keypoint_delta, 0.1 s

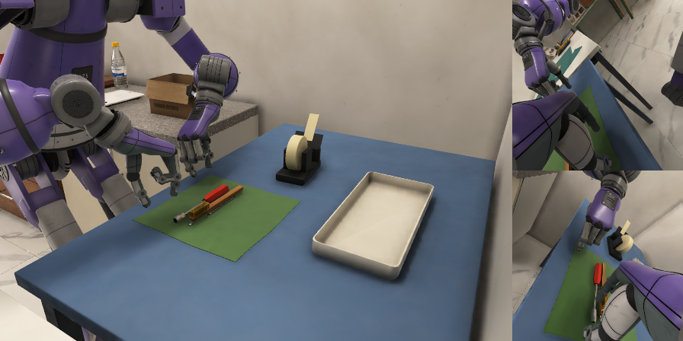R -177 338 634, 14 98 -12, 75 -2 66, 25, tips 15 19 125, 15 74 125, 7 43 75, -10 40 66. L -126 360 809, 18 98 -10, 50 0 87, 25, tips 15 -19 124, 15 -74 125, 6 -44 74, -10 -40 66. Base. Camera 396, 0 42 91, 100 0 0

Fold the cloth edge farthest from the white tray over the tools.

R470516519512498495501499506t500500500i500500500m500500500r500500500 L500500500498500496502500504t500500500i500500500m500500500r500500500 B500500500
